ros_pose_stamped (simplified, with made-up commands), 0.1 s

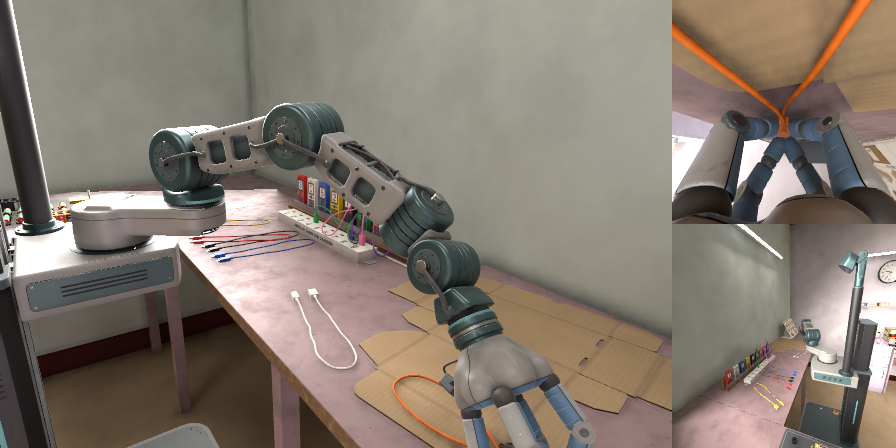R 336 -762 28, -11 -75 -65, 63 -56 54, 12, tips 0 -21 156, 20 0 156, 0 10 152, -9 0 152. Base. Camera -42 -921 416, 54 79 -30, 83 -56 1
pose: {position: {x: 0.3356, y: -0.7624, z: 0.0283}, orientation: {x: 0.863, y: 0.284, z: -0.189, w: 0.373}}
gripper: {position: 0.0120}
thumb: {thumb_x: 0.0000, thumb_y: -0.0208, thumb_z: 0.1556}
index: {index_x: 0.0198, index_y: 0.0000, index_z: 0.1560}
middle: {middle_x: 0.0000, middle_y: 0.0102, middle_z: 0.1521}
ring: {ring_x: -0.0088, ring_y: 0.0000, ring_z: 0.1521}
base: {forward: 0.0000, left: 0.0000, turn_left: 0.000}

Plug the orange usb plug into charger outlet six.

pose: {position: {x: 0.3366, y: -0.7594, z: 0.0418}, orientation: {x: 0.868, y: 0.285, z: -0.182, w: 0.363}}
gripper: {position: 0.0001}
thumb: {thumb_x: 0.0000, thumb_y: -0.0086, thumb_z: 0.1501}
index: {index_x: -0.0001, index_y: 0.0000, index_z: 0.1458}
middle: {middle_x: 0.0000, middle_y: -0.0013, middle_z: 0.1453}
ring: {ring_x: 0.0019, ring_y: 0.0000, ring_z: 0.1458}
base: {forward: -0.0001, left: 0.0000, turn_left: 0.000}
